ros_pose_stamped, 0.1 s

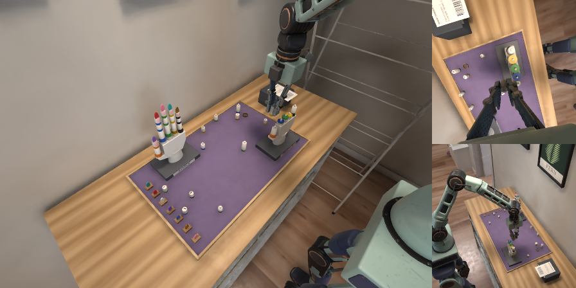R 490 -133 188, 1 1 -100, -100 5 -1, 16. Base. Camera 219 416 658, 47 -47 -75, -71 -71 0
pose: {position: {x: 0.4904, y: -0.1334, z: 0.1882}, orientation: {x: -0.689, y: 0.724, z: 0.000, w: 0.004}}
gripper: {position: 0.0158}
base: {forward: 0.0000, left: 0.0000, turn_left: 0.000}

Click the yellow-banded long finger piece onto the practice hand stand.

pose: {position: {x: 0.4649, y: -0.1650, z: 0.2102}, orientation: {x: -0.689, y: 0.725, z: 0.002, w: 0.001}}
gripper: {position: 0.0002}
base: {forward: -0.0001, left: 0.0000, turn_left: 0.000}
